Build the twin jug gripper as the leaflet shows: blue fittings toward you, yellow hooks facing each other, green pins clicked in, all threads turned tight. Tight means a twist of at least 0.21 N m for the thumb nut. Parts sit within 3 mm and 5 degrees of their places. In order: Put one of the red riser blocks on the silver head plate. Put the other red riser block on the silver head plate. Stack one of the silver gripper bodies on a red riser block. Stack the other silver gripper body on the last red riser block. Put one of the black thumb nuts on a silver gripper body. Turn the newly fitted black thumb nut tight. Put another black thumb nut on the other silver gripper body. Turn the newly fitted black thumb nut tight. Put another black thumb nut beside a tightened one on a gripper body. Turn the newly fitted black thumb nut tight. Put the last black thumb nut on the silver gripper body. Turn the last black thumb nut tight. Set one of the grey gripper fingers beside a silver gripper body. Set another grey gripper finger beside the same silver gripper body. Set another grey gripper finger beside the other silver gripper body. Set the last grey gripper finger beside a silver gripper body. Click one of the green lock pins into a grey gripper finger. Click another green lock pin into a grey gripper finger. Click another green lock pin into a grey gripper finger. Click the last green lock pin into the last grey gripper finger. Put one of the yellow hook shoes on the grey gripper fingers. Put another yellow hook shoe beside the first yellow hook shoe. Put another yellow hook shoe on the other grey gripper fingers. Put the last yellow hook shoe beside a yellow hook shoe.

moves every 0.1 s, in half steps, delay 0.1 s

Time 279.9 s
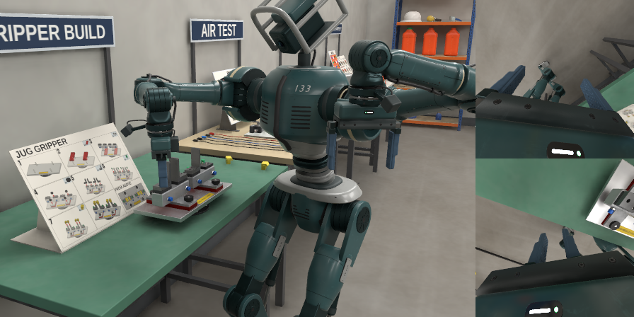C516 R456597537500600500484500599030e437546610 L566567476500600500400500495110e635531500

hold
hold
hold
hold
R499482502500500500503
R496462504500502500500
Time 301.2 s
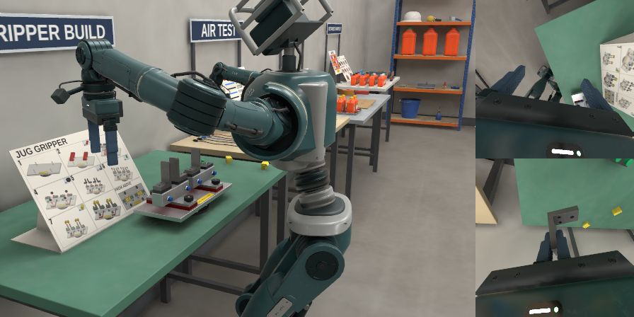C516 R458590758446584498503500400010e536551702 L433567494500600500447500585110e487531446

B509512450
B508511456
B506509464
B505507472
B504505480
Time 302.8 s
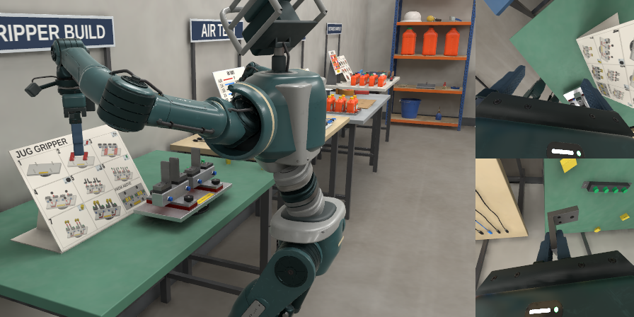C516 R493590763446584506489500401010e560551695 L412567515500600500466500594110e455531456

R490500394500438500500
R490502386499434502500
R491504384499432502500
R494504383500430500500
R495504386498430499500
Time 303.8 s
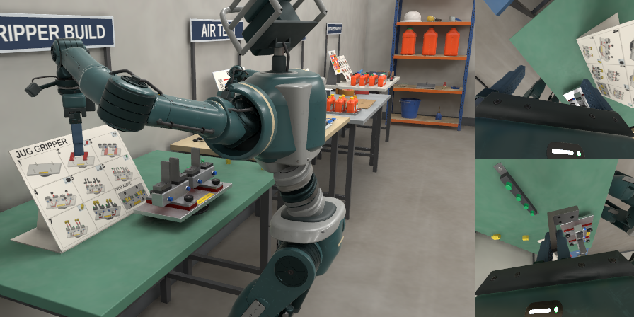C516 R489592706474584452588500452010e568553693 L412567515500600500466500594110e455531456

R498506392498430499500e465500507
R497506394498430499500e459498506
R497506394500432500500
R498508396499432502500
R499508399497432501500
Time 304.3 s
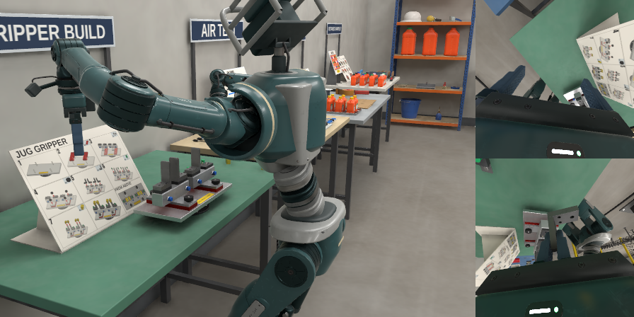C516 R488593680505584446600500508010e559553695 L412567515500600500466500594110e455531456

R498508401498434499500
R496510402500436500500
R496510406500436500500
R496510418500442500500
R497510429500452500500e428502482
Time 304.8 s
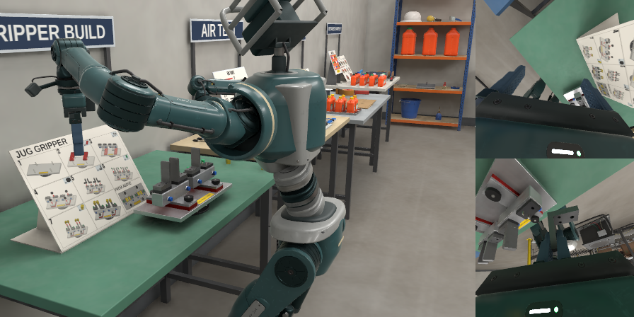C516 R487596650538584461573500569010e539556694 L412567515500600500466500594110e455531456

R496510445497462501500e443490485
R497510456497472501500e457482487
R498510472500482500500
R498506486500490500500
R500506496500496500500
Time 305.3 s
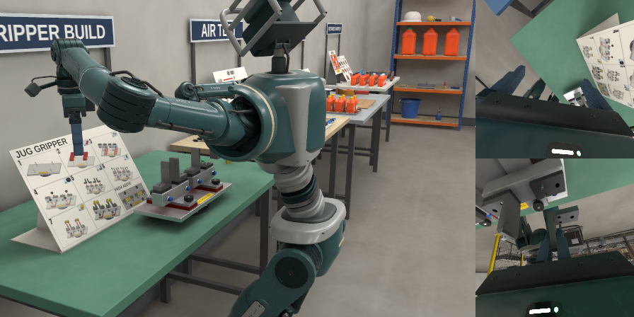C516 R486599636548584475546500589010e524554690 L412567515500600500466500594110e455532456

hold
hold
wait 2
R486500502500498500500
R471502504e478488491
R459504506503496499500e466478487
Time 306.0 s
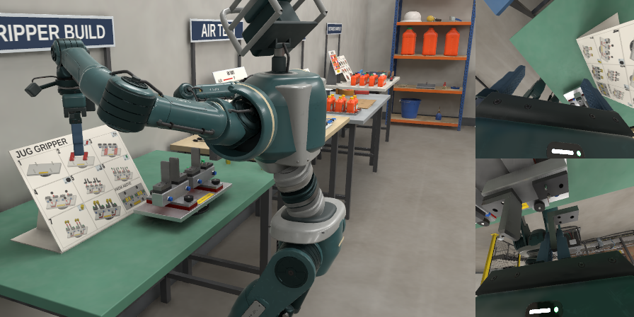C516 R485600636549584476544500590010e523555689 L412567515500600500466500594110e455532456

R458508508
R468512506502498501500
R480514504
R490512502
R497510501
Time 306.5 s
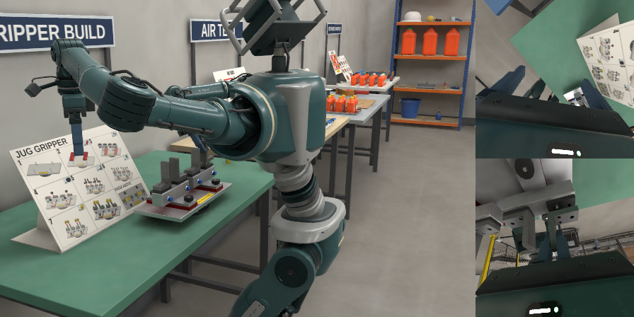C516 R477602638550584478542499591010e516553686 L412567515500600500466500594110e455531456

R500512500
R500514500
R500518500
R502522501
R502522501
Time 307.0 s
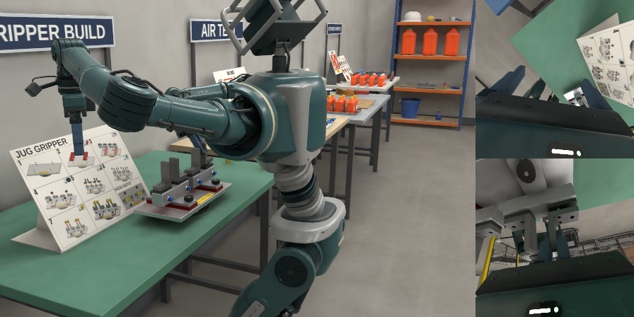C516 R476603638550584479542498591010e515553685 L412567515500600500466500594110e455531456

hold
R501506498
hold
R501502498498500499512
hold
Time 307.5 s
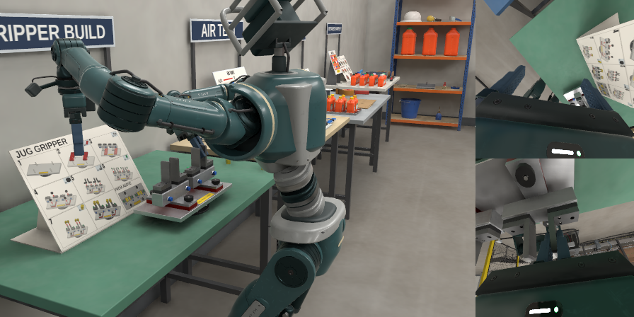C516 R476606638549584479542498591010e515554686 L412567515500600500466500594110e455532456

hold
hold
R500498500
hold
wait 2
R500484500
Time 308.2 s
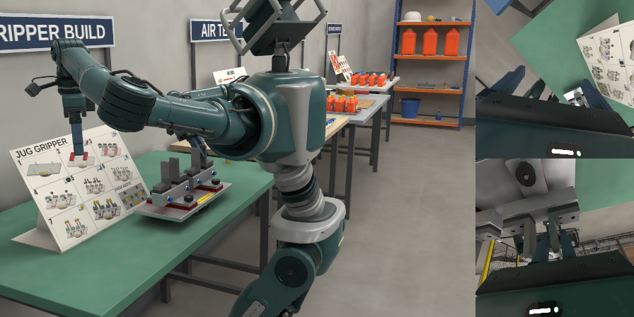C516 R476606638550584478542499591022e515555686 L412567515500600500466500594110e455531456

R500466500
R500440500e500452500 Le501500498
R500420500500498500509e503430499
R500402500e504414493
R497406505502504501500e509418491
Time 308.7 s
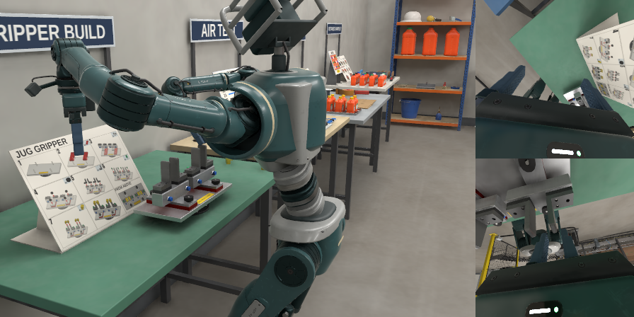C516 R476592638550584478541499591030e516546686 L412567515500600500466500594110e455531456

R483448534505528507500e530446504
R470496563510552516500e555478521
R465532583513564518500
R461544586516566517500
R461552586520568514500
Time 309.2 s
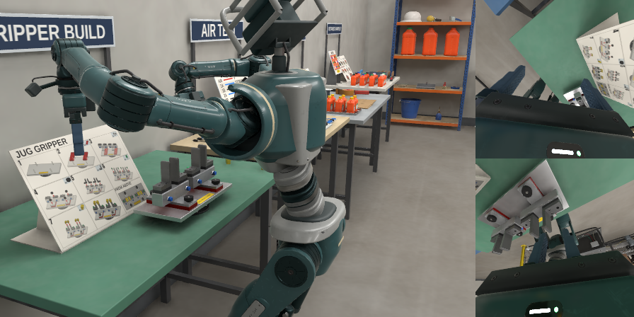C516 R471585649533590471568499573031e525535688 L412567515500600500466500594110e455532456

R463558587521566513500
R465560588521564511500
R467562589523564507500
R468564587525564504500
R471568584524562501500
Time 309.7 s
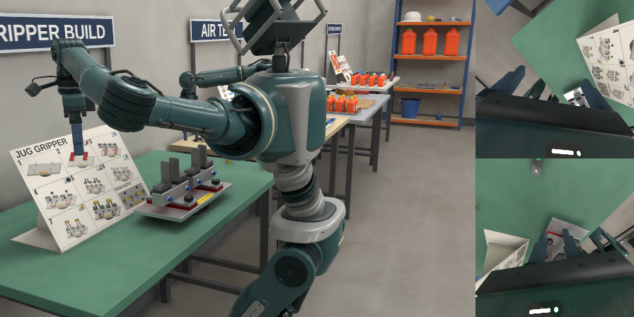C516 R461601675505598479599499515031e534539692 L412567515500600500466500594110e455531456

R473570580522556500500
R474572574521552499500
R480570562517544497500
R486564546513534496500
R491554531511524496500
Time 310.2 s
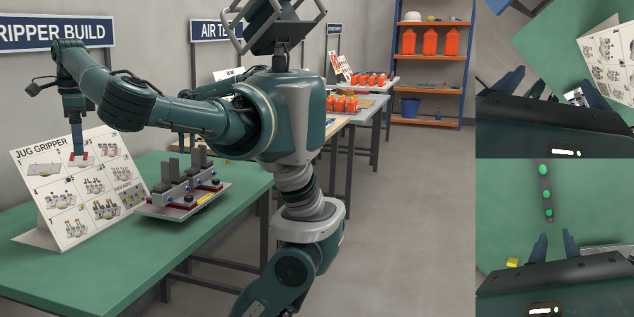C516 R455618693499600495596499471031e529545691 L412567515500600500466500594110e455531456

R493544519507516499500
R496532509
R498520504
R499508502500500500500
R500502500
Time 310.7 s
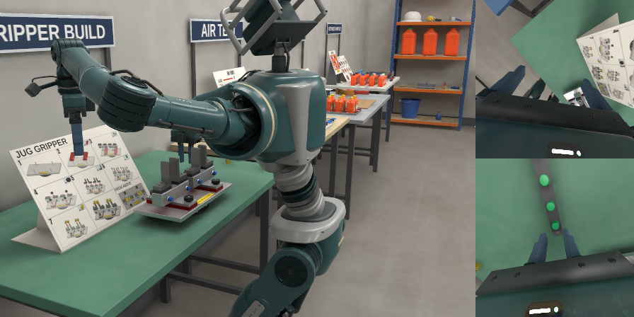C516 R454628699500600500591500459031e525549690 L412567515500600500466500594110e455531456

hold
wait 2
R506506505
R511514510
R511524510
R504530506
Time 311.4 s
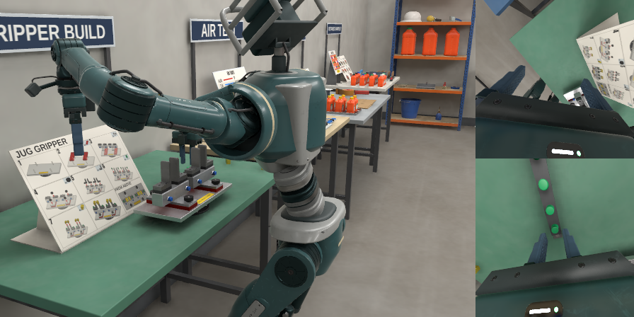C516 R455630700500600500591500459031e526550690 L412567515500600500466500594110e455531456

R501528503
R500520500
R501514498
R500510500
hold
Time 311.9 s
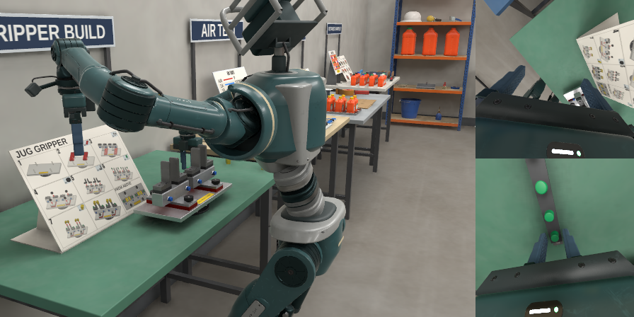C516 R456636700500600500591500459031e525553690 L412567515500600500466500594110e455531456

hold
R500498500500500500469
hold
R500500500
hold
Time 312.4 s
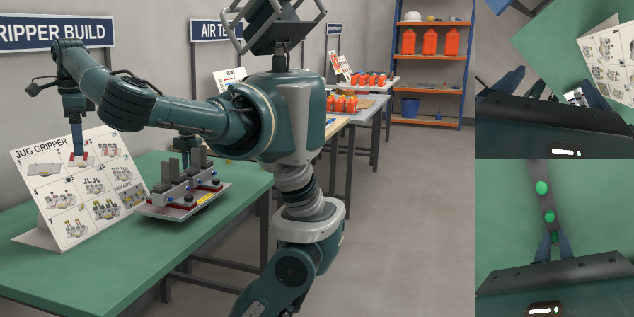C516 R456636700500600500591500459015e525553690 L412567515500600500466500594110e455531456

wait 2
R500486500
R498466499
R497440496
R495422488500496500500
R482418469500488500500
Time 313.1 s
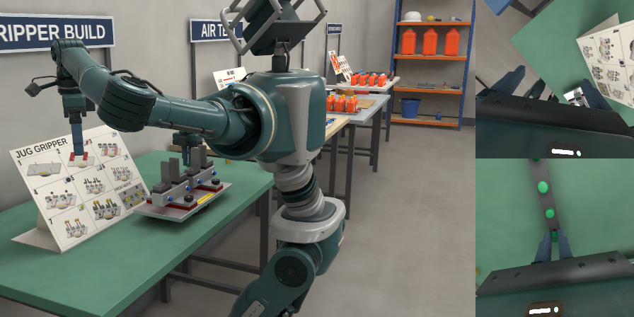C516 R455630700500600500591500459014e526550690 L412567515500600500466500594110e455531456

R471424445500482500500
R465436427500478500500
R466448416500474500500e468470484
R470458409500470500500e467470481
R477466403500470500500
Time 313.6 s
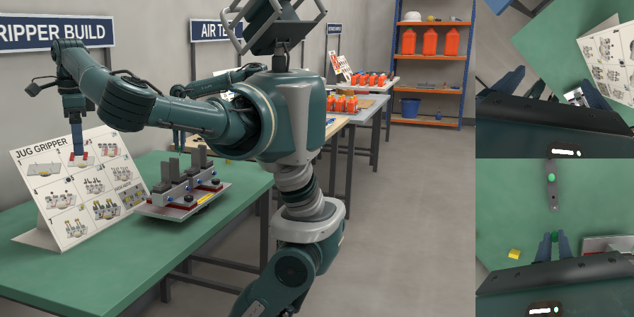C516 R448611685500600500597500475014e522541688 L412567515500600500466500594110e455531456

R483472400498468499500
R486474399498468499500
R493480398500468500500
R500482397500466500500
R507486396500466500500
